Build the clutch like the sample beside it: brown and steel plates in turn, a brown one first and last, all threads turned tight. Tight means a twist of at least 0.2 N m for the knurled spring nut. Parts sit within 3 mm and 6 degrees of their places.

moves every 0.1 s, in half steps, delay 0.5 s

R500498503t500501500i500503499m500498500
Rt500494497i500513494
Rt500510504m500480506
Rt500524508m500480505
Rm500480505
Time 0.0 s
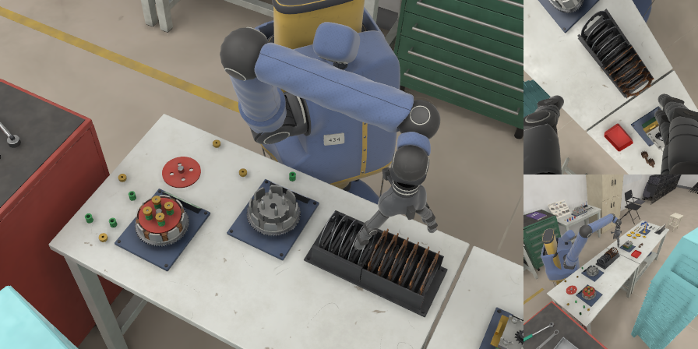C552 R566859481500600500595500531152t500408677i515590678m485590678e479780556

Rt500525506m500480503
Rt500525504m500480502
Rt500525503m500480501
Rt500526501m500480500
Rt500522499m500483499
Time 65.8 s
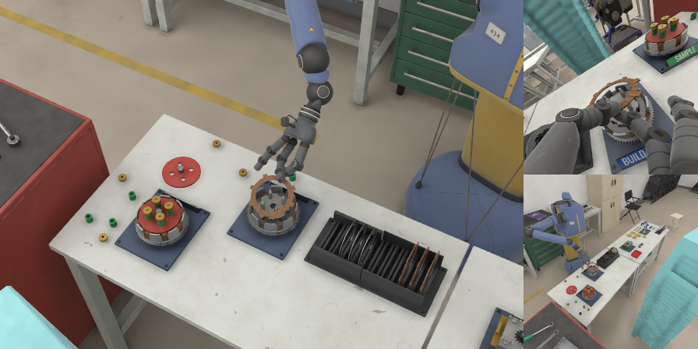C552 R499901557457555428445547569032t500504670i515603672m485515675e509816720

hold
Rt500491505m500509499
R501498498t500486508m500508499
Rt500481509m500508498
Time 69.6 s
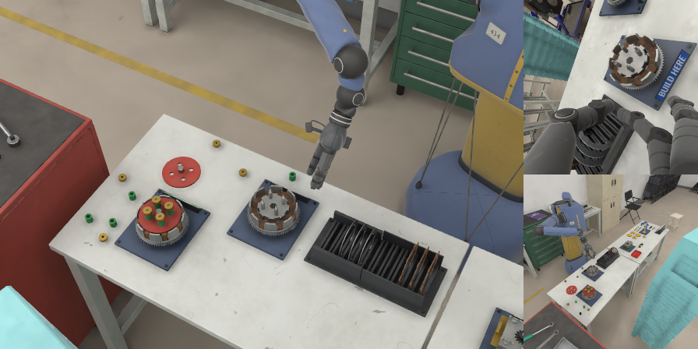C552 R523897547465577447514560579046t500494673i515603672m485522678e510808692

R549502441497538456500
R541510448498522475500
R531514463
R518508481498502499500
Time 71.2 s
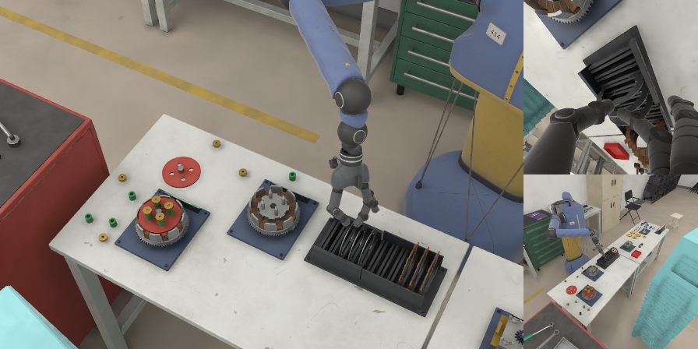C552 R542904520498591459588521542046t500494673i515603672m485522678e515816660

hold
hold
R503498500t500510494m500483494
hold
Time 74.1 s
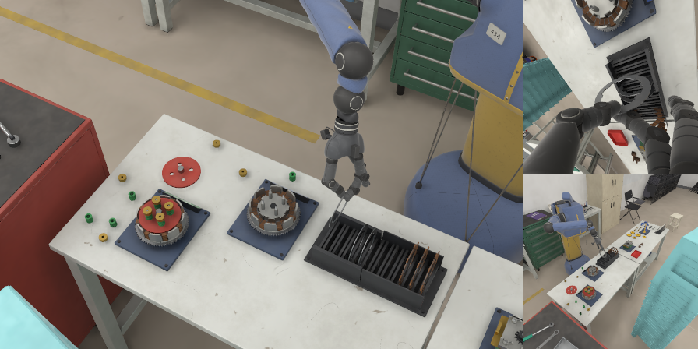C552 R535874523491589456580533551031t500505670i515603672m485514675e517801665

R470524545489454554500e478544611
R470524543489456551500e483546611
R471524538489458548500e485560612
R471526535490462544500
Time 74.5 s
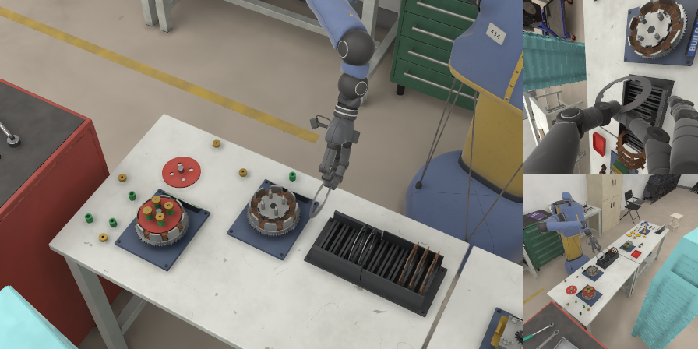C552 R527873532473576441535564568031t500505670i515603672m485514675e514798681

R468528536491462542500
R465530536490462541500
R461534538490462541500
R446542543490468534500e510566589
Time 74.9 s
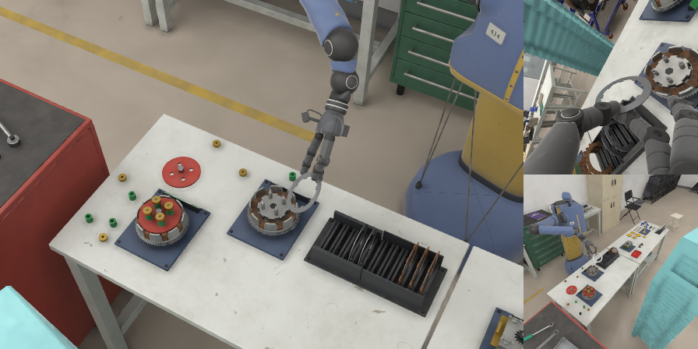C552 R520878541468560426483573566031t500505670i515603672m485514675e510806703

R436550546491476526500e511554577
R445550535493486515500
R467540522
R485524508500500500500
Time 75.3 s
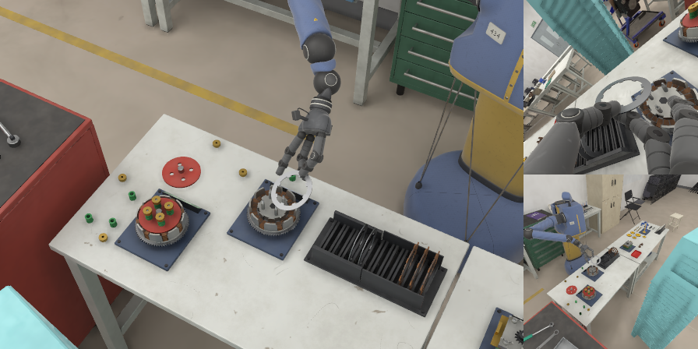C552 R512885548474546415444565552031t500505670i515603672m485514675e508820724

hold
hold
hold
hold
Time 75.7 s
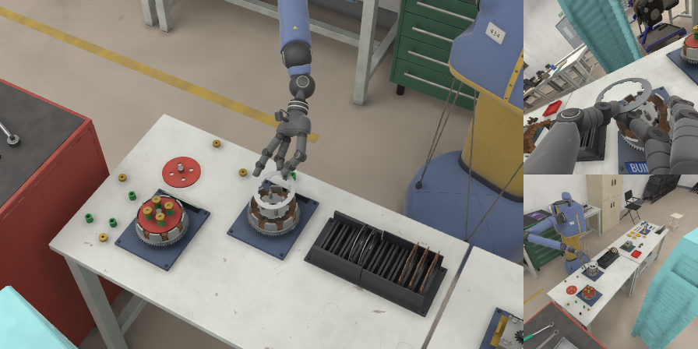C552 R500895556480538410428556540031t500505670i515603672m485514675e510830739

R505508497511500506500
R509520495519500511500
R511526493521502509500
R507530495518502507500
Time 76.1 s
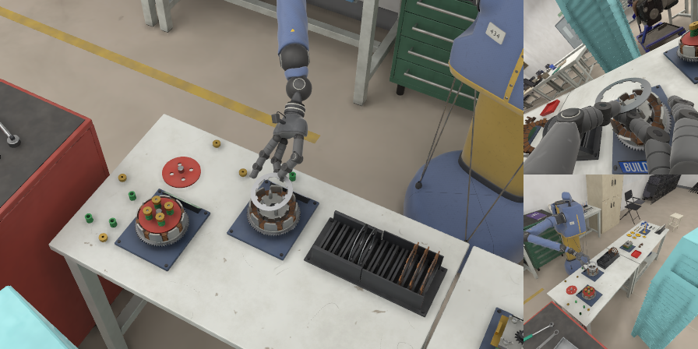C552 R499897557480538410428556540031t500505670i515603672m485514675e510832740

R504532498
R502532501
R502526501504500498500e497502487
R503516497507500498500
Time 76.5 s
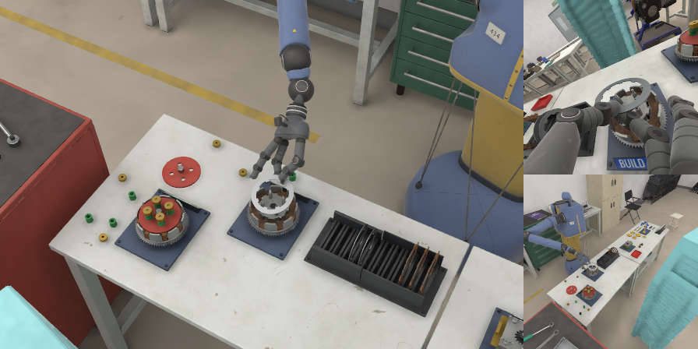C552 R500901556477545414425549545031t500505670i515603672m485514675e510830737

R502504494511500496500
R501502496512500495500
R500496497508500496500
R501496498
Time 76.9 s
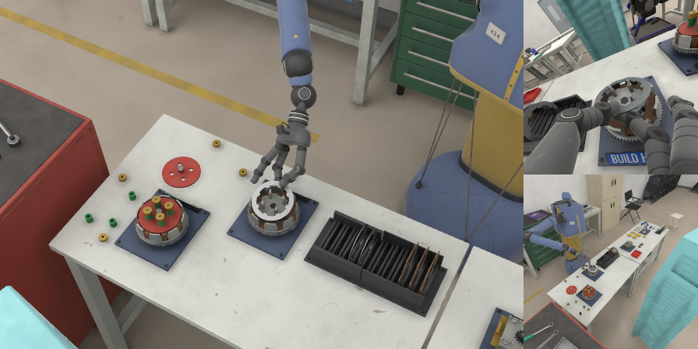C552 R500909556476550417425545549031t500505670i515603672m485514675e509830733

hold
hold
Rt500494504m500508499
Rt500490505m500508498
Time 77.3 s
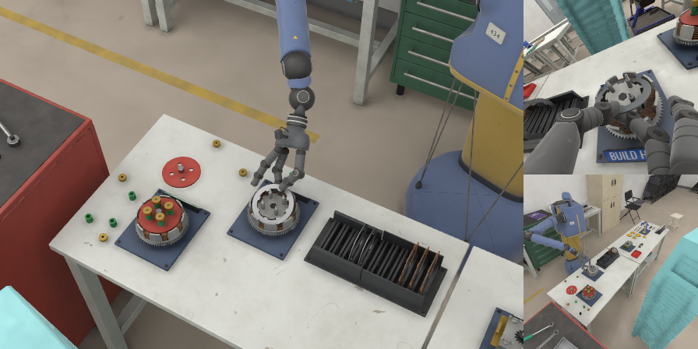C552 R500911555478557420426544551031t500505670i515603672m485514675e508827729

Rt500488506m500508498
Rt500490504m500508498
Rt500501500m500510500
Rt500507497m500510502
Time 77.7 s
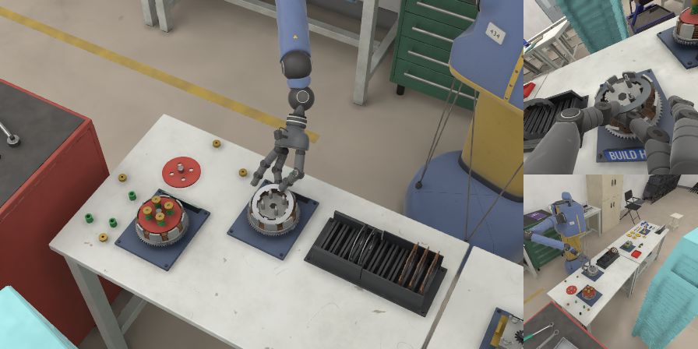C552 R500911555478557421427544552031t500505670i515603672m485514675e508827728

Rm500505504
Rm500494503
Rt500502499m500492503
Rm500490501
